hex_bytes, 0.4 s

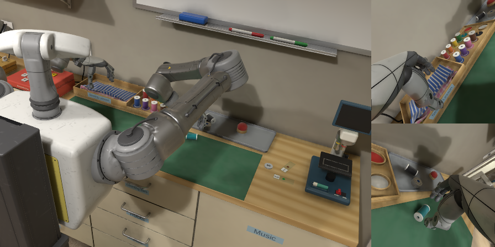R 78 787 1137, 22 97 -12, 94 -17 28, 53, tips 13 16 134, 25 85 135, 7 85 135, -11 86 131. L -325 733 1368, 11 99 9, -78 14 -61, 77, tips 11 -4 134, 25 -97 135, 6 -98 135, -12 -98 131. Base. Camera 851, 4 56 83, 100 -7 0

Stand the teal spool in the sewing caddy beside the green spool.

8017EB7DE6ED71F5877C5800800800800800800800800800800800800800800800800800800428800800800800800800800800800800800800800800800
